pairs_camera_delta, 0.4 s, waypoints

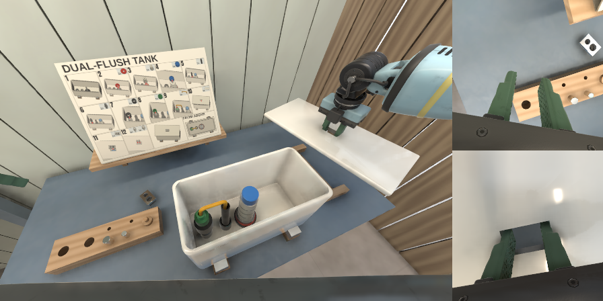R 355 -61 539, 15 61 78, 58 59 -57, 31. L -525 76 391, 5 40 91, 99 11 -11, 28. Base. Head -1 47. Camera 618, 0 -68 -73

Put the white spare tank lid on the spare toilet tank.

R: position x=-52 y=-7 z=-53 rotation rx=+0.7 ry=-10.3 rz=-11.1 grip=+12 | L: position x=-1 y=+1 z=-2 rotation rx=+0.1 ry=+0.0 rz=+0.0 | base forward=+0 left=+0 turn_left=+0.0 | head pan=-0.1 tilt=+0.0
